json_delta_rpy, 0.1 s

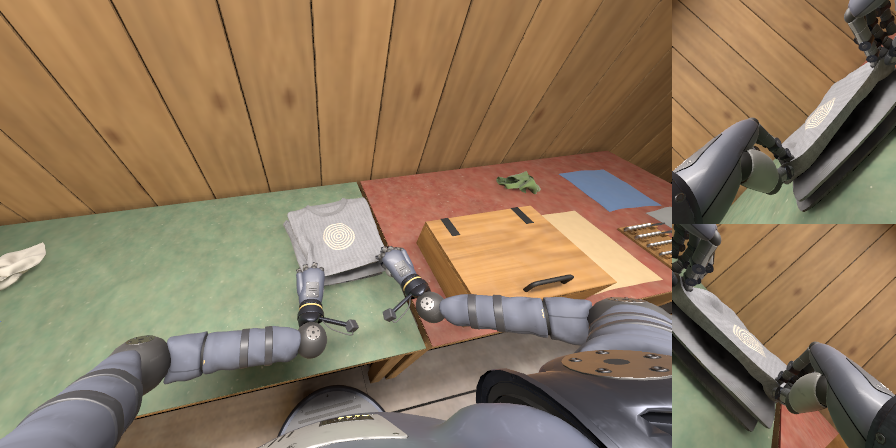R 497 -244 874, 69 3 -72, 69 27 67, 0, tips 17 37 125, 21 53 127, 2 50 126, -13 47 122, -27 49 109. L 487 -23 874, 69 3 -72, -70 23 -67, 0, tips 13 -36 124, 22 -50 126, 9 -51 127, -12 -48 122, -28 -49 109. Base. Head -12 48. Camera 127 -16 1498, 65 -14 -74, -21 -98 0

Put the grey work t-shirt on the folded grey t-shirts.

{"right": {"position": {"x": 0.0, "y": -0.6, "z": -0.5}}}
